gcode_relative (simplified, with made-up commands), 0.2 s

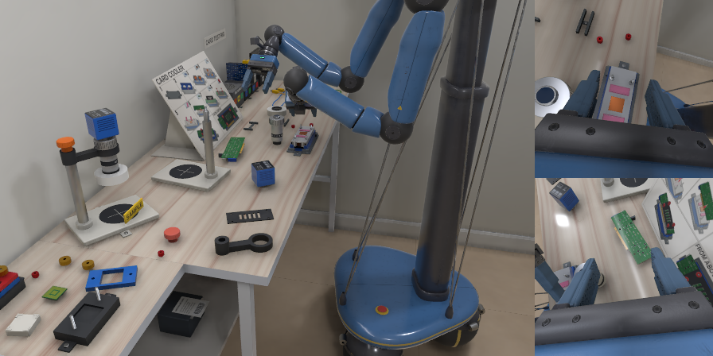R 549 -103 185, 27 70 -66, 93 -37 -1, 70. L 379 -53 115, -11 -73 -68, -99 13 3, 62. Base. Camera 387 1491 646, 7 -89 -45, -100 -7 -2

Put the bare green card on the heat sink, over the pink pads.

T1 G91 G1 X17.5 Y31.8 Z-31.0 A0.1 B0.1 C5.4 S70.2
T2 G91 G1 X7.0 Y25.8 Z11.4 A4.1 B1.5 C5.5 S62.2
